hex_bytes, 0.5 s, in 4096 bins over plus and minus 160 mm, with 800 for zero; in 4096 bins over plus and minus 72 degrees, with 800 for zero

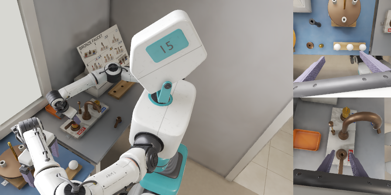R -266 989 793, 18 93 32, 86 1 -51, 53. L -283 855 426, 0 100 0, 33 0 95, 128. Base. Camera 1087, 10 69 72, 99 -14 0

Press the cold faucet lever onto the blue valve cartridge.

8D982567A7FF7F47F096C800800800800800800000800800800
